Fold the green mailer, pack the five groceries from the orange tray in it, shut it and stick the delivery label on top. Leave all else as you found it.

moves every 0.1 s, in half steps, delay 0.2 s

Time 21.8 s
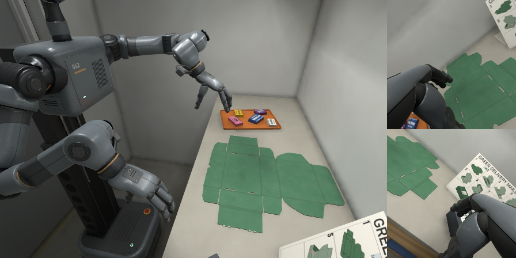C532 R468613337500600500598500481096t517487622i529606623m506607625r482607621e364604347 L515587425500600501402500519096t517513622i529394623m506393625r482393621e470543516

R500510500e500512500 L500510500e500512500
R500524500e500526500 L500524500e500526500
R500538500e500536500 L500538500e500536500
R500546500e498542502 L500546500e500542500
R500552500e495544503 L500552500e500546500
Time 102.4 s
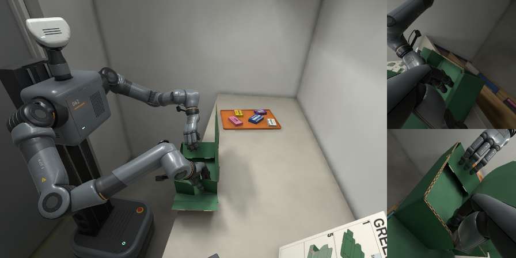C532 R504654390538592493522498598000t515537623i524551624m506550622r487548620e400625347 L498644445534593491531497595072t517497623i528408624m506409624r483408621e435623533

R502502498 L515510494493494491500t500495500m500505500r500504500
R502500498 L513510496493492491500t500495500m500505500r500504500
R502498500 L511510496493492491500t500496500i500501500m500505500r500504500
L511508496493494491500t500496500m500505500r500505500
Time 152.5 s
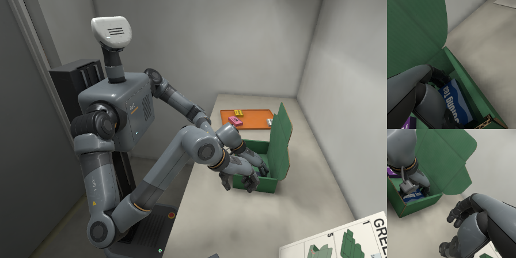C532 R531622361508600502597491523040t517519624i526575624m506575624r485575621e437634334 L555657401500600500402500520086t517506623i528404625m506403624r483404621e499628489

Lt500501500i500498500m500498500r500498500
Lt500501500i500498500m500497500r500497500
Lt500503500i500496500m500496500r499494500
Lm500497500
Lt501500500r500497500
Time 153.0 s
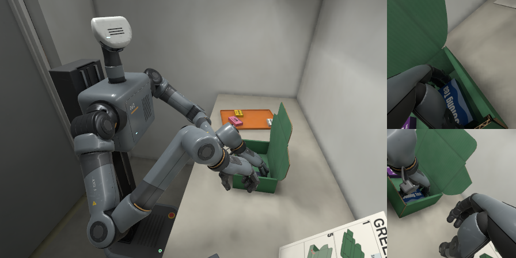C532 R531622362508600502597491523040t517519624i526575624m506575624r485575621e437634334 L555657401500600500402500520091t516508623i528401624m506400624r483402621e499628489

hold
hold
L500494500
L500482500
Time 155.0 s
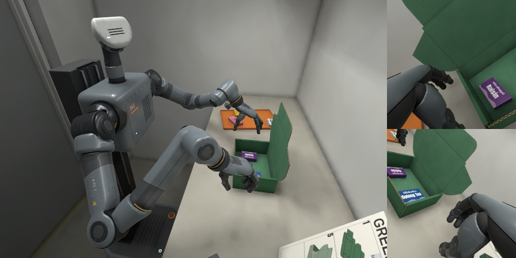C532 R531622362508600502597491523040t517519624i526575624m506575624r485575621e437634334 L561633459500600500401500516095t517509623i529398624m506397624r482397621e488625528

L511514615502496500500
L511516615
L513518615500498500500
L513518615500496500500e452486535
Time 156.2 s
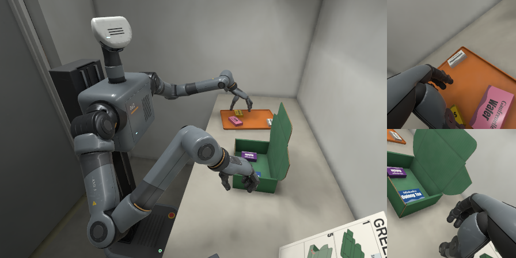C532 R531622362508600502597491523040t517519624i526575624m506575624r485575621e437634334 L569643535500600499401500510095t517509623i529398624m506397624r482397621e460619552

L500500500
hold
L500504500t500494501i500504500m500503500r500503500
L498524502500494500500t500488501i499510500m500509500r501509500
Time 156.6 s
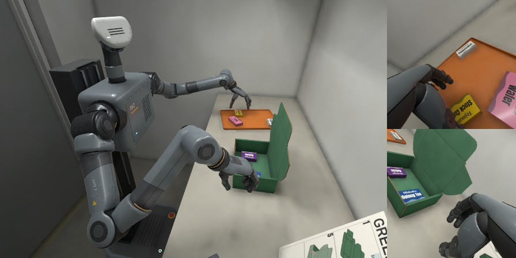C532 R531622362508600502597491523040t517519624i526575624m506575624r485575621e437634334 L570644544500600500400500509095t517509623i529398624m506397624r482397621e459618552

L495544503500488500500t499485501i499513500m500513500r501512500
L495548503500488500500i499510500m500512500r501512500
L498542502500492500500t500496500i500503500m500502500
L498534500500496500500t500498500i500502500m500501500r500502500
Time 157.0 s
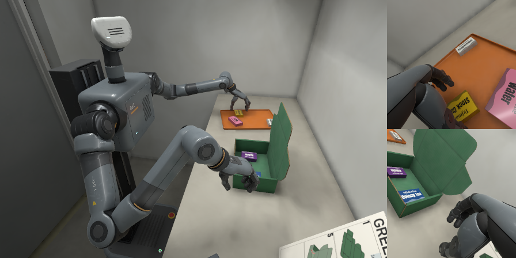C532 R531622362508600502597491523040t517519624i526575624m506575624r485575621e437634334 L569649544500600500400500505075t517498624i528408625m506406624r483405621e458620552

L498526500m500502500r500501500
L500512500r500501500
Li500501500
Lt500498500i500502500m500501500
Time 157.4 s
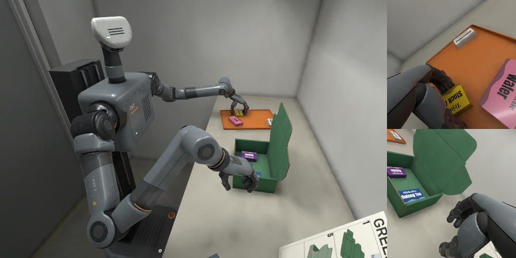C532 R531622362508600502597491523040t517519624i526575624m506575624r485575621e437634334 L569656544500600500400500501066t517494624i527412625m506410624r484412621e457623550

Lt500494500i500505500m500502500
Lt501489499i499507500m500504500r500505500
L498502500t501486499i499508500m500505500
L500500502t501486499i499508500m500506500r501506500
L500498502t500488499i499510500m500507500r501507500
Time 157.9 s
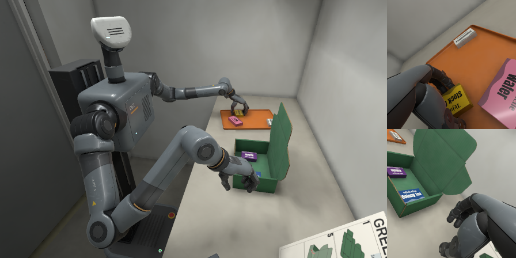C532 R530622361508600502597491523040t517519624i526575624m506575624r485575621e437634334 L569656544500600500400500501058t517488624i527416625m506412624r484415621e457623550

Lt500490499i499510499m500507500r501507500
Lt500489499i499510499m500506500r500502500
L498492498t501487498i499510499m500505500r500502500
L500456490
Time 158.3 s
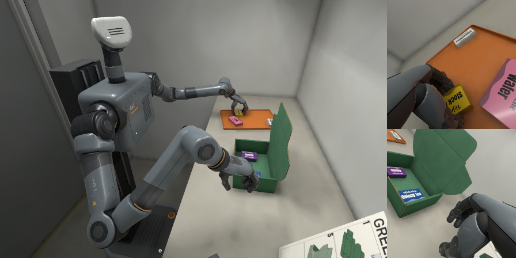C532 R531622362508600502597491523040t517519624i526575624m506575624r485575621e437634334 L569656545500600500400500501046t517482623i527421625m506420624r484420621e457623550

L500420476
L496424445500502500500
L493448416500504500500
L492470396500506500500
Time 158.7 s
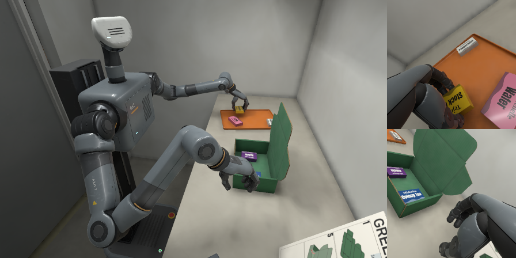C532 R531622362508600502597491523040t517519624i526575624m506575624r485575621e437634334 L569645541500600500400500501045t517483624i526421625m506420625r484420621e458621551

L491480385500506500500
L490484381500504500500
L490484379500506500500
L490484379500506500500
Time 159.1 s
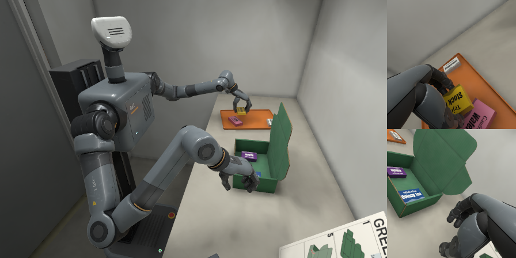C532 R531622362508600502597491523040t517519624i526575624m506575624r485575621e437634334 L567639517500600500400500505045t517483624i526421625m506420625r484420621e462621550

L490484379498506500500
L490484379498506500500
L490484379498506500500
L490486381500506500500
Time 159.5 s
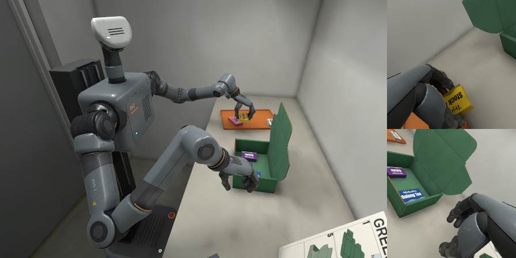C532 R531622362508600502597491523040t517519624i526575624m506575624r485575621e437634334 L564635490500600500400500509045t517483624i526421625m506420625r484420621e472623544

L490488381500506500500
L488490377498506500500
L488492377498506500500
L490494379500506500500
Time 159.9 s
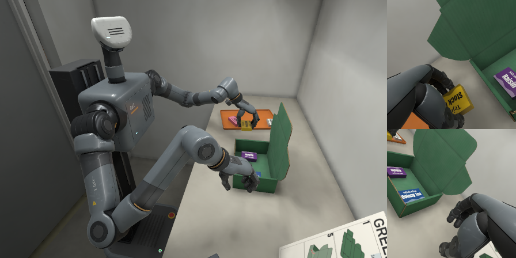C532 R531622362508600502597491523040t517519624i526575624m506575624r485575621e437634334 L562633464500600500401500513045t517483624i526421625m506420625r484420621e485624532

L490496379500506500500
L490498379498506500500e545490420
L489500385498506500500e538486423
L490514409
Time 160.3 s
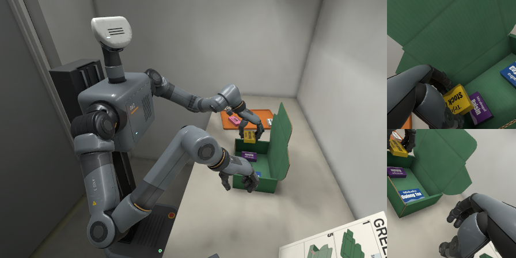C532 R531622362508600502597491523040t517519624i526575624m506575624r485575621e437634334 L560632437500600500401500517045t517483624i526421625m506420625r484420621e496624515

L493534438500504500500
L497556469
L499570492498500500500
L500576502
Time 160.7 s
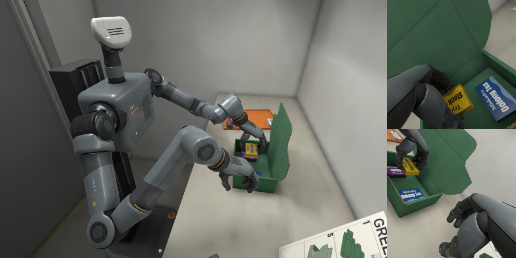C532 R530623361508600502597491523040t517519624i526575624m506575624r485575621e437634334 L558637419500600501402500520045t517483624i526421625m506420625r484420621e502623502

L500572502
L500556500
L500540500
L500518502
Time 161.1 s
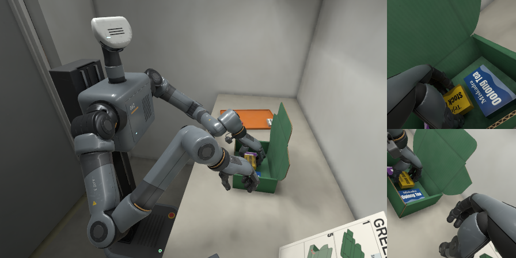C532 R531622362508600502597491523040t517519624i526575624m506575624r485575621e437634334 L558653419500600500402500520045t517483624i526421625m506420625r484420621e497629503

L498506502
hold
hold
L500500500t501490498i500506499m500503499r500501500
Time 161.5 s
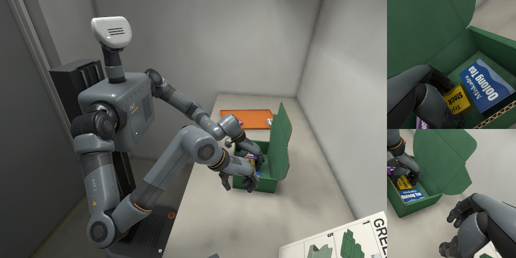C532 R531622362508600502597491523040t517519624i526575624m506575624r485575621e437634334 L558657419500600500402500520045t517483624i526421625m506420625r484420621e495630503

Lt500497500i500502500m500501500
Lt500501500i500499500m500499500r500499500
Lt500501500i500499500m500498500r500498500
Lt500501500i500498500m500498500r500497500
Lt500502500i500498500m500497500r500497500
Lt500507500i501495500m500495500r500495500
Lt500510500i501493500m500493500r499494500
Lt500508500m500496500r500496500
Lm500498500
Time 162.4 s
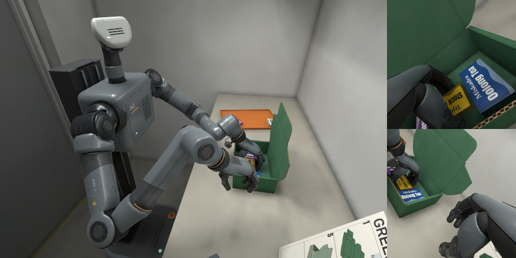C532 R531622362508600502597491523040t517519624i526575624m506575624r485575621e437634334 L558657419500600500402500520053t517487624i527418625m506416625r484416621e495630503

hold
L500496500
L500482500
L500442500e519478497
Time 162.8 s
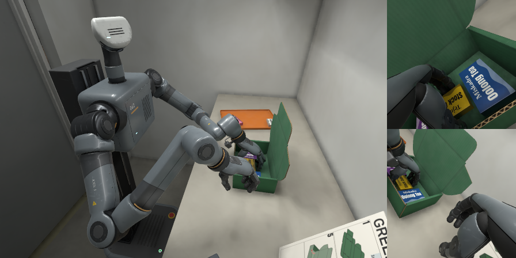C532 R531622361508600502597491523040t517519624i526575624m506575624r485575621e437634334 L558657419500600500402500520066t517494624i527412625m506412625r484412621e495630503

L500406502e529468492
L500396510500498500500e527468494
L500412526502496500500
L501444559502490500500
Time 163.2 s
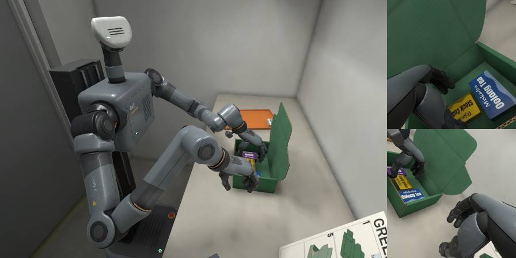C532 R531623362508600502597491523040t517519624i526575624m506575624r485575621e437634334 L558642419500600499402500520066t517495624i527412625m506412625r484412621e499626503

L501476589500486500500
L502494609500482500500
L501500615500482500500
L501504615502482502500e461504573
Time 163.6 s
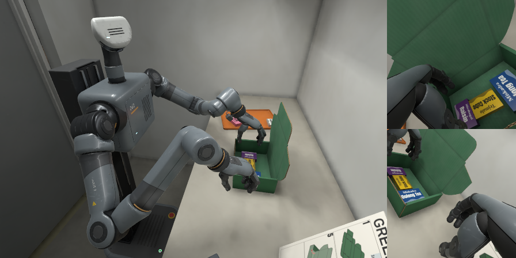C532 R531623361508600502597491523040t517519624i526575624m506575624r485575621e437634334 L558632434500600500401500511066t517495624i527412625m506412625r484412621e499624508

L501506611502482502500e457500570
L501508613500480500500e452502565
L501512613500480500500e446502563
L501516613502482500500
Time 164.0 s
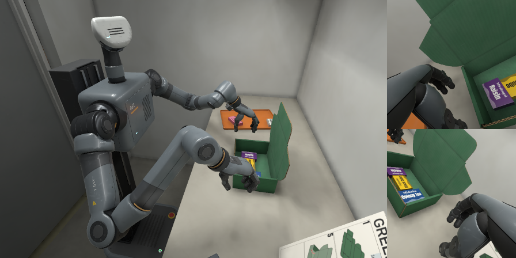C532 R531622361508600502597491523040t517519624i526575624m506575624r485575621e437634334 L559633459500600499400500497066t517495624i527412625m506412625r484412621e490626524

L501518611502482500500
L501522611502480500500
L502524609502482500500
L501524611500482500500
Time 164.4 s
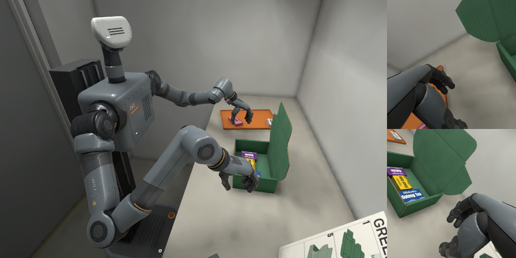C532 R531622362508600502597491523040t517519624i526575624m506575624r485575621e437634334 L559636484500600499401500483066t517495624i527412625m506412625r484412621e477626537

L501524611500482500500
L501526613502480500500
L500524603502482500500e456492524
L500514565
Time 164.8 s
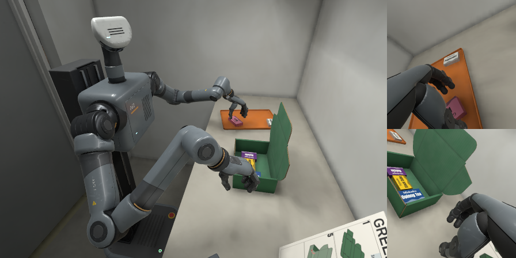C532 R531622362508600502597491523040t517519624i526575624m506575624r485575621e437634334 L559642509500600499405500469066t517495624i527412625m506412625r484412621e464626545

L499504522500496500500
hold
hold
hold
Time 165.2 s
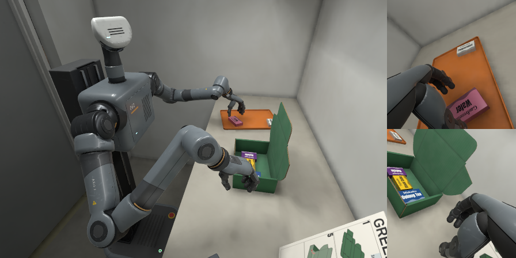C532 R531622362508600502597491523040t517519624i526575624m506575624r485575621e437634334 L559644521500600499407500463066t517495624i527412625m506412625r484412621e458625549

hold
L500522498
L501546496
L501552496
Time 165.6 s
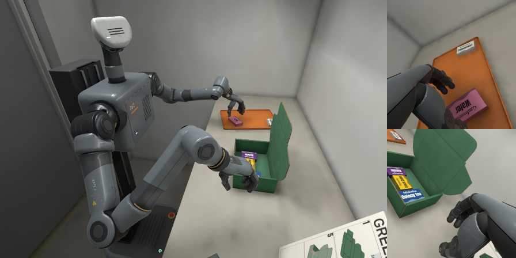C532 R531622362508600502597491523040t517519624i526575624m506575624r485575621e437634334 L559644520500600500407500463066t517495624i527412625m506412625r484412621e458625548

L500544498500498500500
L500534500
L500526500
L500512500
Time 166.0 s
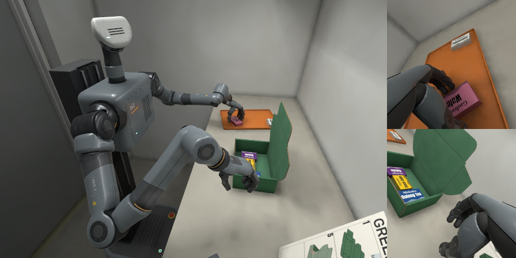C532 R531622362508600502597491523040t517519624i526575624m506575624r485575621e437634334 L559655520499600500407499462066t517495624i527412625m506412625r484412621e456627547

L498508500500500500500
hold
Li500501500
L500506500t500497500i500502500m500503501r500502500
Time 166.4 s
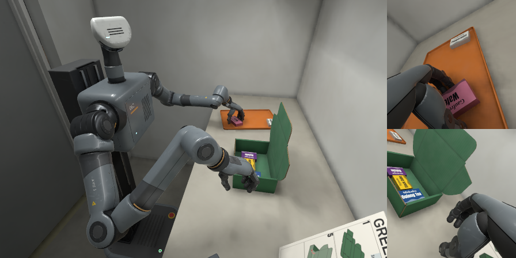C532 R530622361508600502597491523040t517519624i526575624m506575624r485575621e437634334 L560656520501600500407501462066t517495624i527412625m506412624r484412621e455628547

L500502500t500491500i499508500m500508500r501508500
L500500500t500488500i499511500m500512500r501511500
L498500500t500488500i499511500m500512500r501512500
L498500500t500490500i499512500m500512500r501512500
Lt500500499i500501500m500500499r500501500
L500494498t500494499i500501499m500500499r500502499
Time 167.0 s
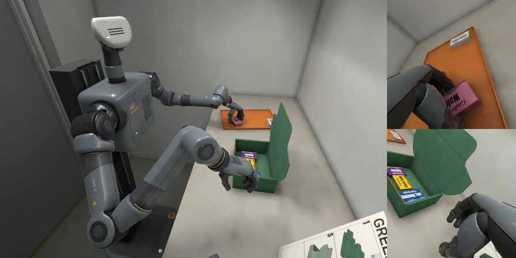C532 R531623362508600502597491523040t517519624i526575624m506575624r485575621e437634334 L560656520500600500407500462048t517485624i527421625m506422625r485422621e455628547

L500458490500502500500t500486498i500503499m500500499
L502420476500504500500t500485498i500505499m500503499
L500420447500510500500t500485498i499508499m500505499r500502500e542480502
L500442419502516500500m500506499
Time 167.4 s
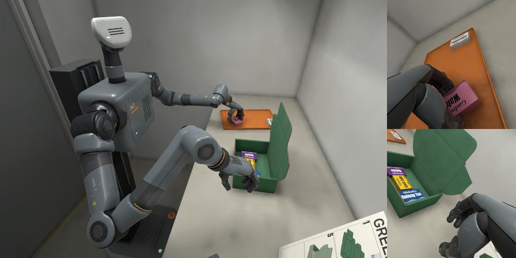C532 R531622362508600502597491523040t517519624i526575624m506575624r485575621e437634334 L560653519500600500407500463046t517485623i526422625m506422624r485424621e456628547

L501462399502518500500
L501472385500520502500
L500476381498522502500t501485498
L500476381498522500500
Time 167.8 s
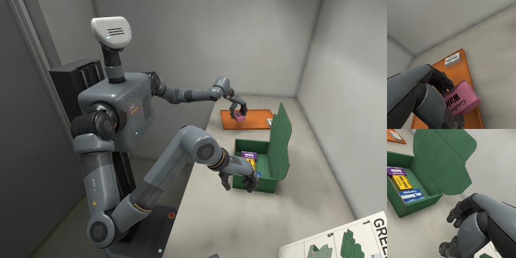C532 R530622362508600502597491523040t517519624i526575624m506575624r485575621e437634334 L560639503500600501404500472045t517484623i526423625m506423624r485423621e467625545

L500480383500522500500
L500482381500522500500
L500486381498522500500
L500488381498522500500
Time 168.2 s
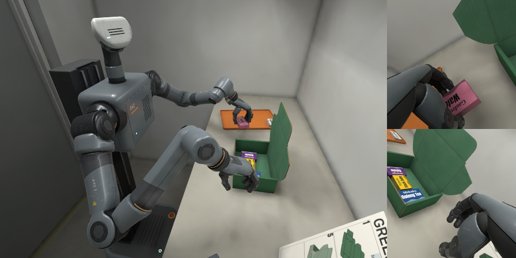C532 R531622362508600502597491523040t517519624i526575624m506575624r485575621e437634334 L559635477500600501401500488045t517484623i526423625m506423624r485423621e481626535

L500492379498522500500
L500494381498522500500e546488434
L499500387498522500500
L499508399498520500500
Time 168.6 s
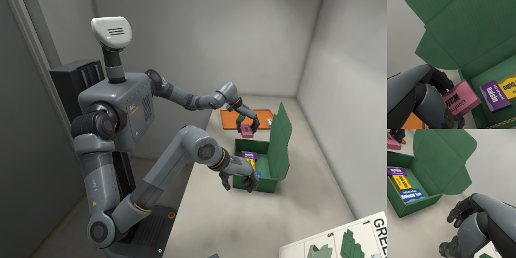C532 R531622362508600502597491523040t517519624i526575624m506575624r485575621e437634334 L559632450500600501400500505045t517484623i526423625m506423624r485423621e493625521

L500530431498514500500
L501552466
L500568490498502500500
L500570500
